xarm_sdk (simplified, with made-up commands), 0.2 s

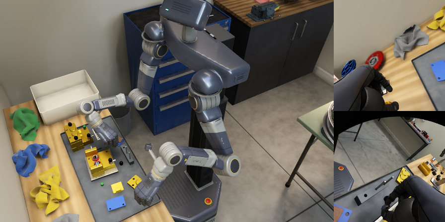R 415 -47 87, -3 5 -100, -46 89 6, 1, tips 15 36 124, 16 59 126, 6 45 63, -10 43 56, -22 42 51. L 425 353 196, 0 0 -100, -98 -17 0, 12, tips 15 -28 124, 15 -66 126, 6 -43 74, -10 -40 66, -22 -39 60. Base. Camera 638 915 1272, -34 -62 -71, -88 48 0
right.set_servo_cartesian([415.1, -46.7, 87.0, 176.5, 0.0, -152.8])
right.set_gripper_position(12)
right.move_thumb(15.5, 35.5, 124.3)
right.move_index(16.3, 58.7, 125.8)
right.move_middle(6.4, 45.0, 63.1)
right.move_ring(-10.1, 42.9, 55.9)
right.move_little(-21.8, 41.9, 51.1)
left.set_servo_cartesian([424.8, 353.5, 195.6, -179.9, 0.2, -79.9])
left.set_gripper_position(102)
left.move_thumb(15.2, -27.9, 124.5)
left.move_index(15.3, -65.6, 125.8)
left.move_middle(6.4, -43.3, 74.3)
left.move_ring(-9.9, -40.2, 66.5)
left.move_little(-21.6, -39.2, 59.9)
base.move(0.0, 0.0, 0.0)

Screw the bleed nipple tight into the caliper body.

right.set_servo_cartesian([418.6, -47.5, 86.5, 176.5, -0.1, -142.8])
right.set_gripper_position(0)
right.move_thumb(16.9, 45.6, 121.3)
right.move_index(17.7, 48.6, 122.5)
right.move_middle(6.4, 45.0, 62.9)
right.move_ring(-10.2, 43.1, 55.6)
right.move_little(-21.1, 41.1, 51.0)
left.set_servo_cartesian([424.5, 353.4, 195.6, -179.9, 0.2, -79.9])
left.set_gripper_position(100)
left.move_thumb(15.2, -27.1, 124.1)
left.move_index(15.2, -65.4, 125.8)
left.move_middle(6.4, -43.2, 74.4)
left.move_ring(-9.9, -40.3, 66.6)
left.move_little(-21.1, -39.5, 59.5)
